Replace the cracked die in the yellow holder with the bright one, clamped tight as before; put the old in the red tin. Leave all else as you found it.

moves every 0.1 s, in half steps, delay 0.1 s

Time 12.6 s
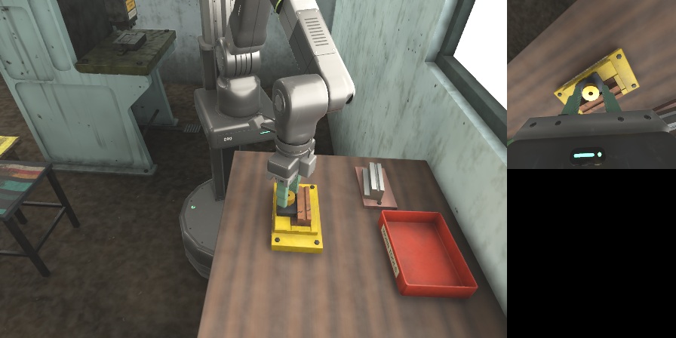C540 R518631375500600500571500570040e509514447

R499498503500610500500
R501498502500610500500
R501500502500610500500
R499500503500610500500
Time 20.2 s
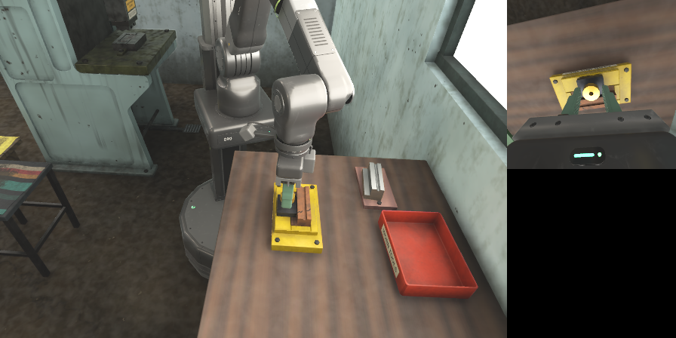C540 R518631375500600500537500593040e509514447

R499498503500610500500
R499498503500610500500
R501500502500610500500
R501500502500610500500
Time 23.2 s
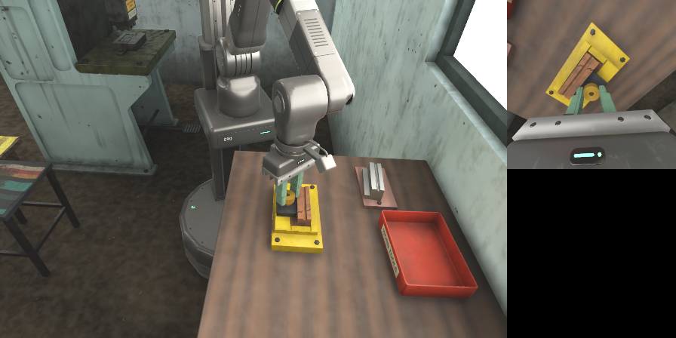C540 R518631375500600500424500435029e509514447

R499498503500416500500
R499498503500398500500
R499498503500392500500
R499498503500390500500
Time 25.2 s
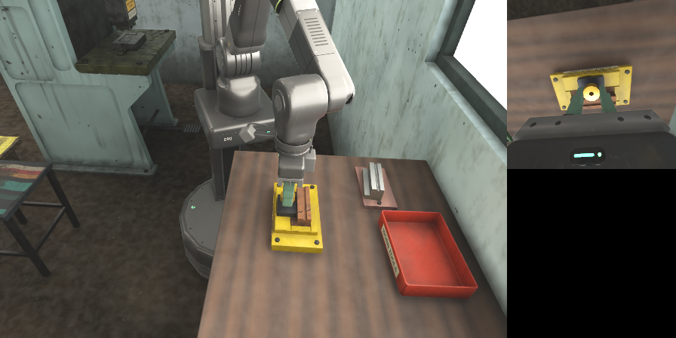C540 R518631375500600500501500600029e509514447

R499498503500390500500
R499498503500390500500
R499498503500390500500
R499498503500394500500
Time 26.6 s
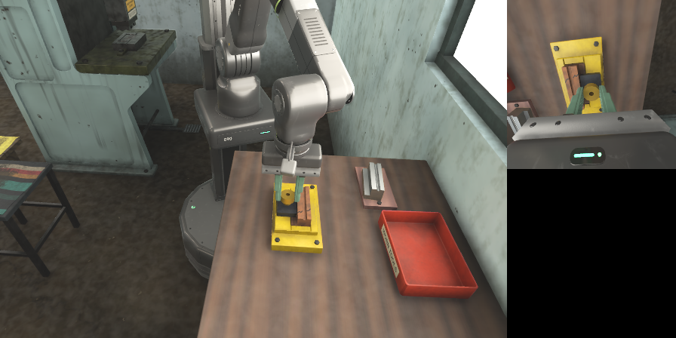C540 R518631375500600500400500510040e509514447

hold
hold
R500498500500516500500
R501498502500542500500
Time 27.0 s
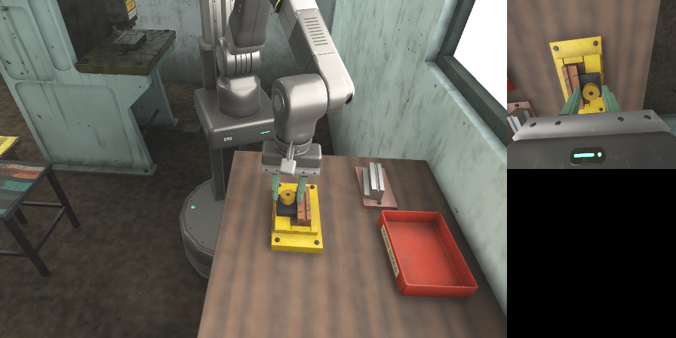C540 R518631375500600500401500515040e509514447

R499500503500570500500
R499500503500592500500
R498498501500604500500
R500498500500610500500
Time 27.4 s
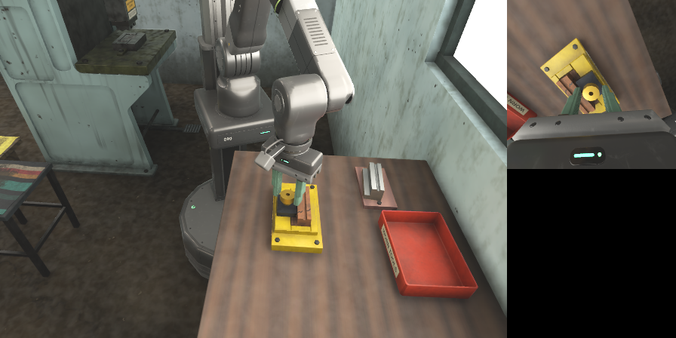C540 R518631375500600500423500564040e509514447

R501498502500610500500
R499498503500610500500
R499498503500610500500
R499500503500610500500
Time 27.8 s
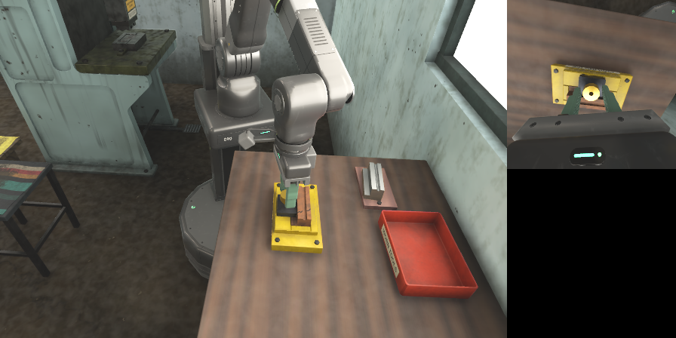C540 R518631375500600500496500600040e509514447

R501500502500610500500
R500498500500610500500
R500498500500610500500
R499498503500610500500
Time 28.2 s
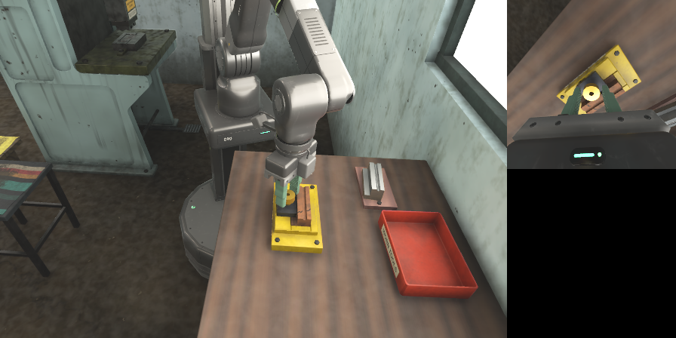C540 R518631375500600500571500570040e509514447

R499498503500610500500
R499498503500610500500
R501500502500610500500
R501500502499610498500
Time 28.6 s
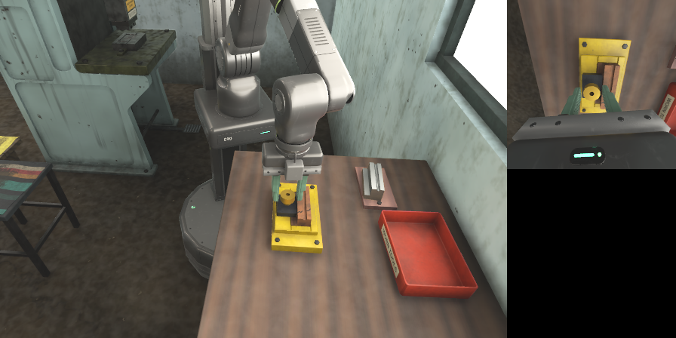C540 R518631375500600500600500494040e509514447

R498498501499610498500
R498498501500610500500
R501498502500610500500
R501498502500610500500
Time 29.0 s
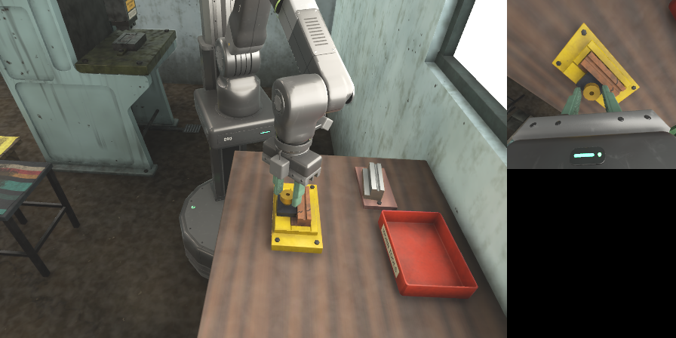C540 R518631375500600500563500422040e509514447

R499498503500610500500
R499500503500610500500
R499500503500610500500
R498498501500608500500
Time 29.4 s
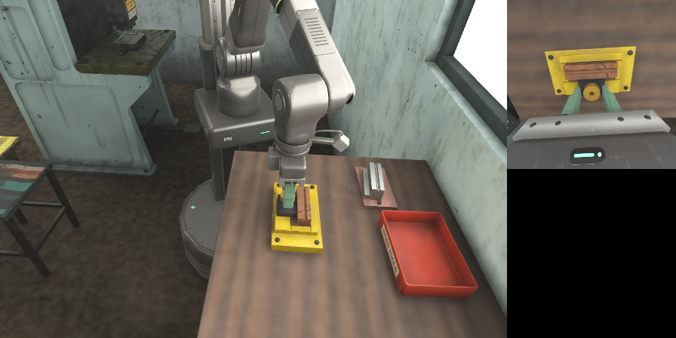C540 R518631375500600500485500401040e509514447

R498498501500598500500
R501498502500582500500
R501498502500556500500
R501498502500526500500
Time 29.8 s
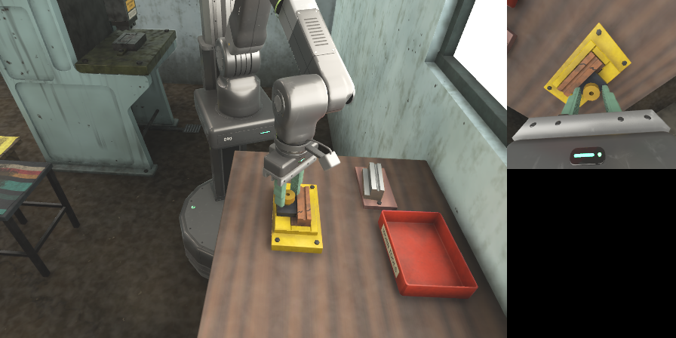C540 R518631375500600501424500435040e509514447

hold
hold
R499500503498498501460
hold
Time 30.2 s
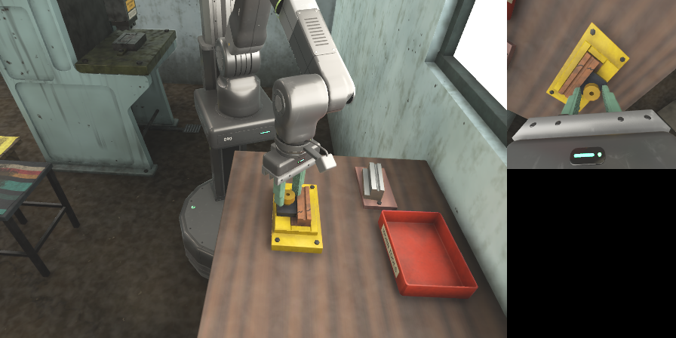C540 R518631375500600501422500438040e509514447

hold
hold
hold
hold
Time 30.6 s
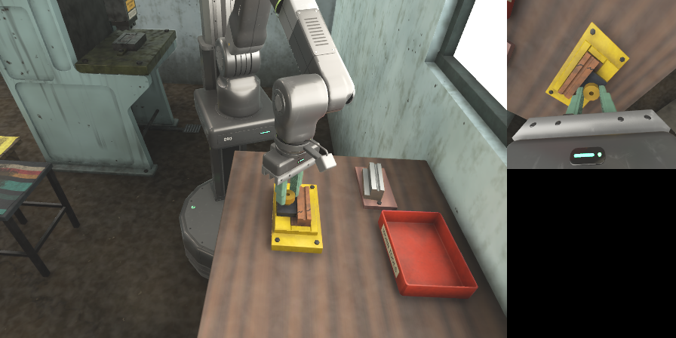C540 R518631375500600500422500437029e509514447

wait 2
R501498502500472500500
R501498502500442500500
R501498502500416500500
R501498502500400500500
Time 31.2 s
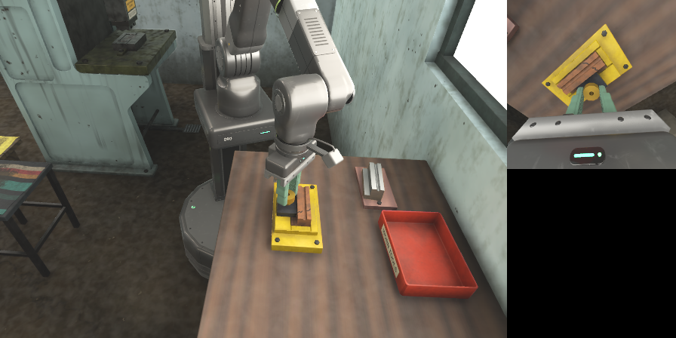C540 R518631375500600500452500412029e509514447

R501496502500392500500
R501496502500390500500
R501496502500390500500
R501496502500390500500
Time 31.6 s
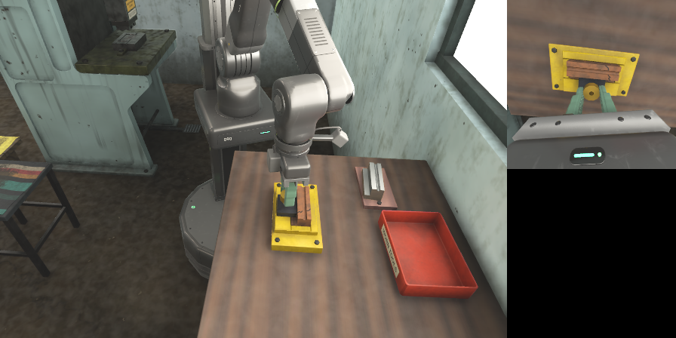C540 R518631375500600500521500402029e509514448

R499496503500390500500
R499496503500390500500
R500496504500390500500
R500496504500390500500
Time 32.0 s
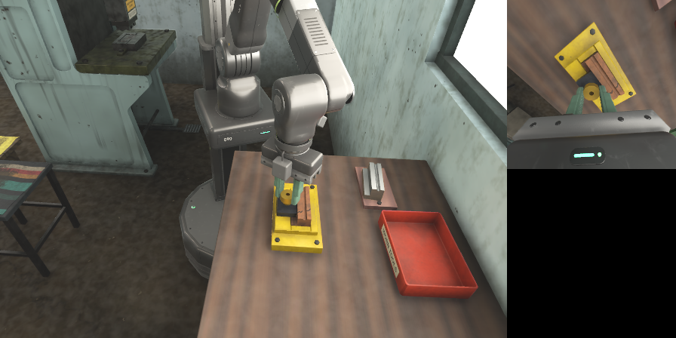C540 R518631375500600500591500460029e509514448

R500496504500390500500
R500494504500390500500
R500494504500390500500
R500494504500390500500
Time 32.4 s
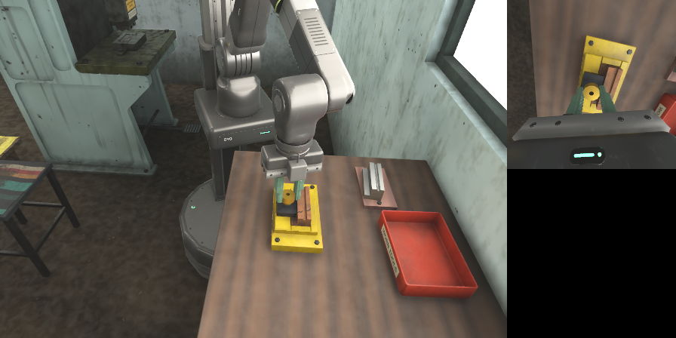C540 R518631375500600500595500531029e509514448

R499494503500390500500
R499494503500390500500
R497494503500390500500
R497494503500390500500
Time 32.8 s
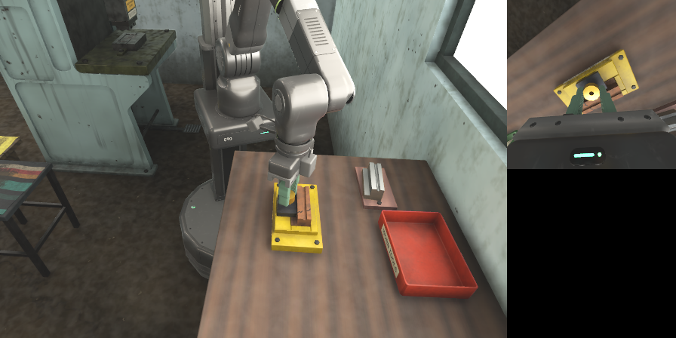C540 R518631375500600500541500591029e509514447

R497494503500390500500
R497492503500390500500
R499492503500390500500
R499492503500390500500
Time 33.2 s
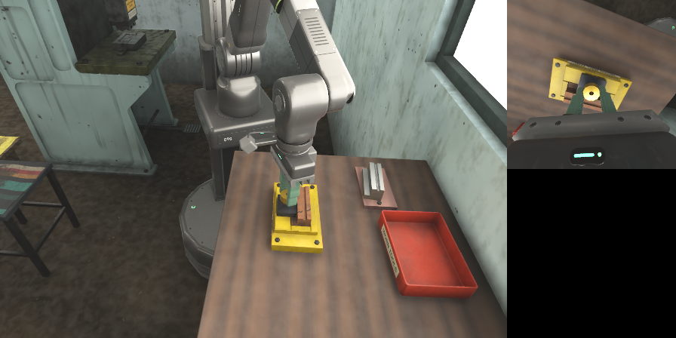C540 R518631375500600500451500587029e509514448

R498492501500390500500
R498492501500394500500
R498492501500410500500
R498492501500430500500
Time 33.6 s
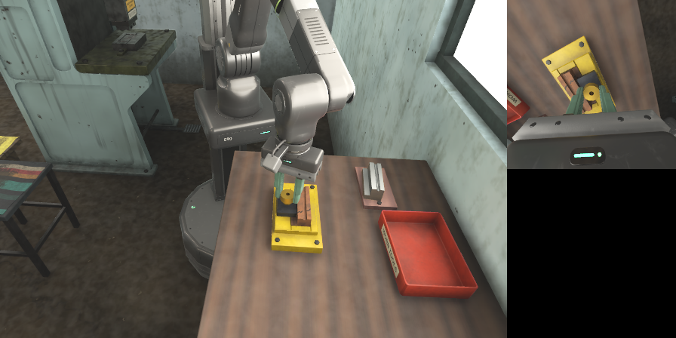C540 R518630375500600500406500535029e509514448

R498492501500460500500
R498492501500486500500
hold
hold
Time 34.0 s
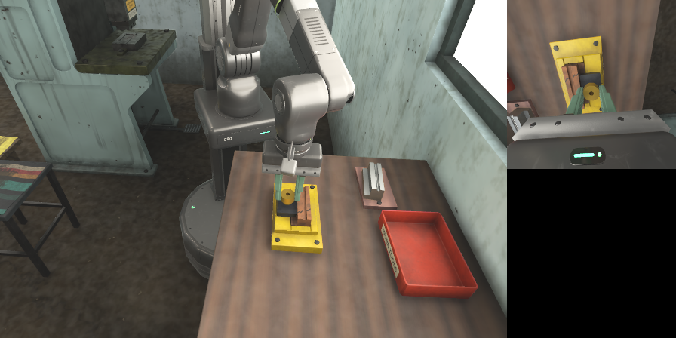C540 R518630375500600500401500510029e509514448

R498492501500500500511
hold
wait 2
R499498503500502500500
hold
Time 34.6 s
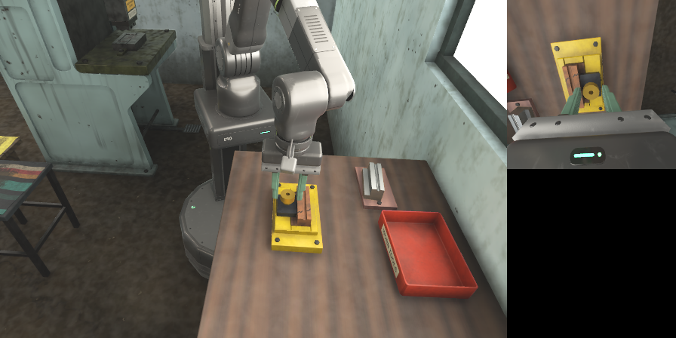C540 R518629375500600500401500510040e509514448

R501500502500516500500
R501500502500542500500
R499500503500570500500
R499500503500592500500
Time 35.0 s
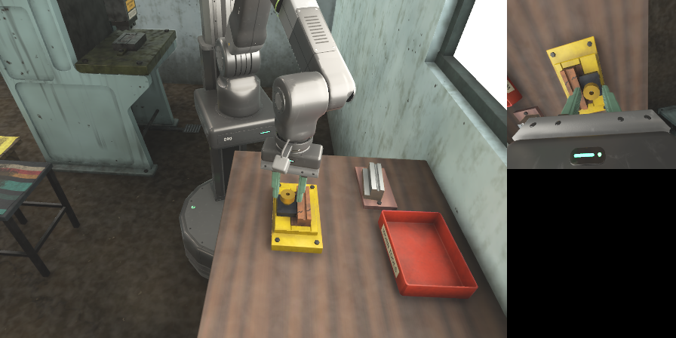C540 R518630375500600500408500540040e509514448

R499498503500604500500
R499498503500610500500
R499498503500610500500
R501500502500610500500
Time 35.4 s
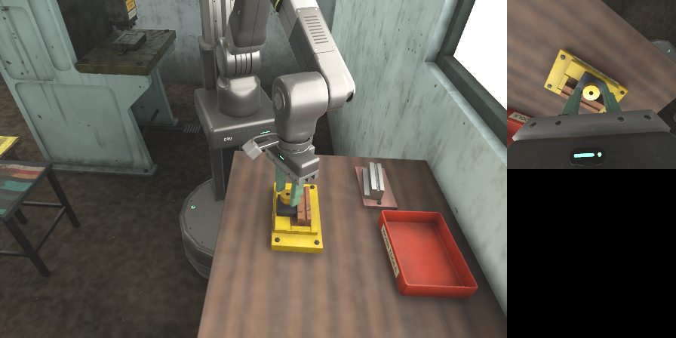C540 R518630375500600500465500594040e509514448

R501500502500610500500
R501500502500610500500
R499498503500610500500
R498498501500610500500
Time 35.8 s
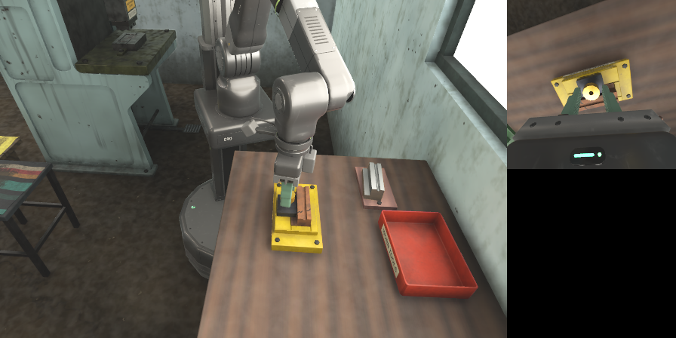C540 R518630375500600500546500589040e509514448

R498498501500610500500
R499500503500610500500
R501500502500610500500
R501498502500610500500
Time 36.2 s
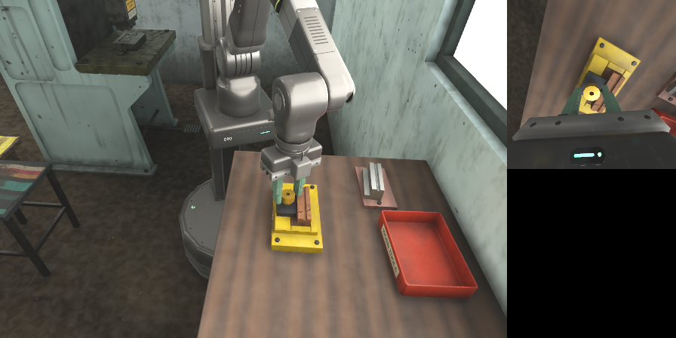C540 R518630375500600500594500535040e509514448

R499498503500610500500
R499500503500610500500
R498500501500610500500
R500500500500610500500
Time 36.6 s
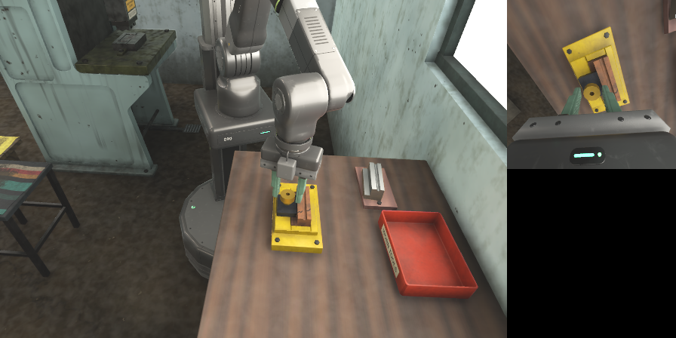C540 R518630375500600500584500445040e509514447

R501498502500610500500
R501498502500610500500
R499498503500610500500
R499500503500610500500
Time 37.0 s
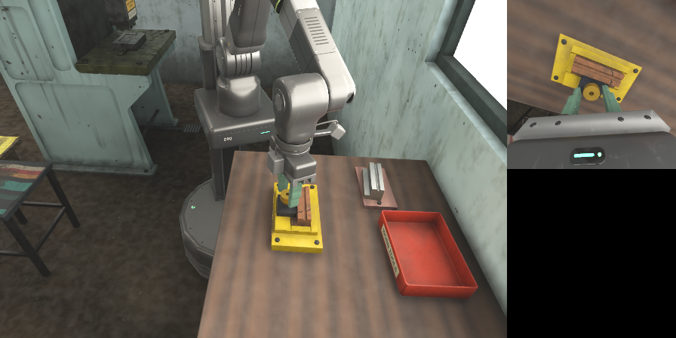C540 R518630375500600501526501403040e509514447

R499500503498610501500
R498500501498610501500
R500498500500598500500
R501498502500582500500
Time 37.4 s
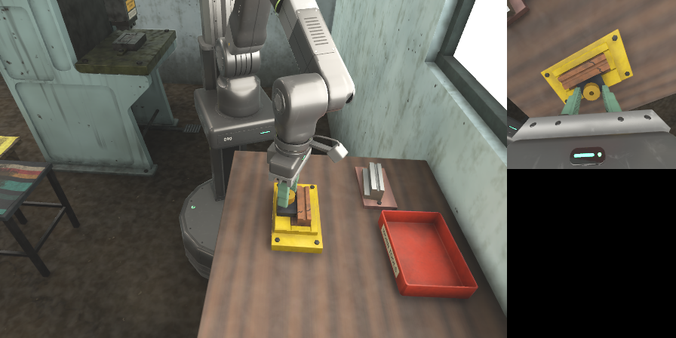C540 R518630375500600500440500420040e509514447

R499498503500556500500
R499498503500524500500
hold
hold
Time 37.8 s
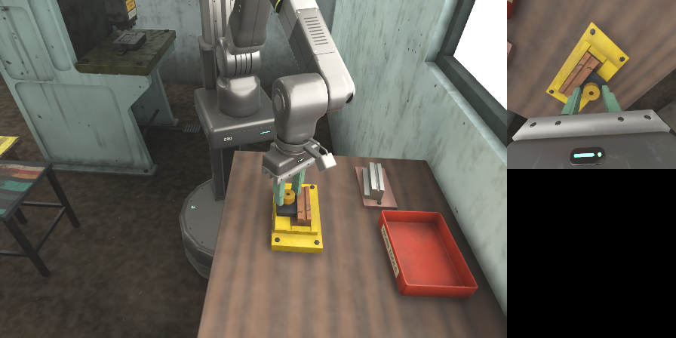C540 R518630375500600500422500437040e509514447

R501500502500500500460
hold
hold
R498498501
hold
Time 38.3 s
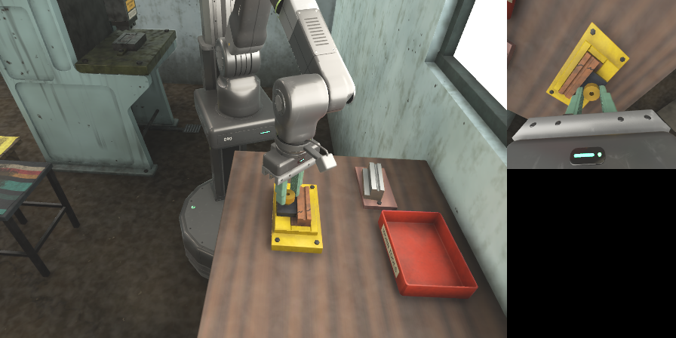C540 R518631375500600501422500437029e509514447

hold
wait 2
R499498503500472500500
R499498503499442498500
R499496503499416498500
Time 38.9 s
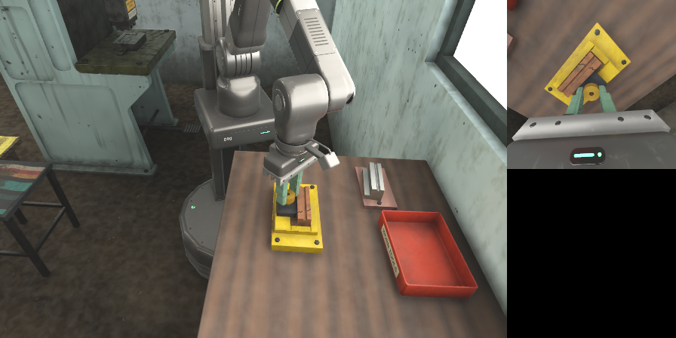C540 R518631375500600501432500427029e509514447

R499496503500398500500
R499496503500392500500
R499496503499392498500
R499496503499390498500
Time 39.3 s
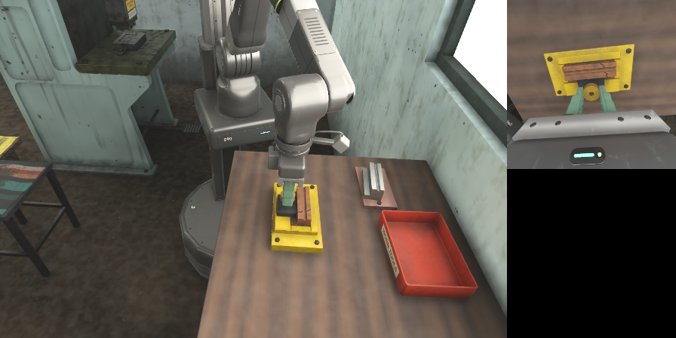C540 R518630375500600500501500400029e509514447

R499496503500390500500
R499496503500390500500
R499496503500390500500
R499496503500390500500
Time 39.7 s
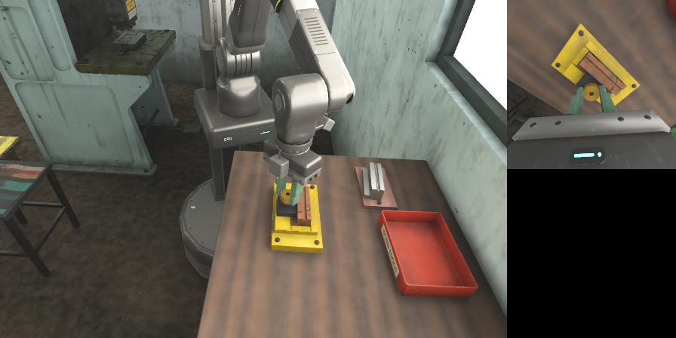C540 R518630375500600500574500433029e509514448

R499494503500390500500
R499494503500390500500
R499494503500390500500
R499494503500390500500
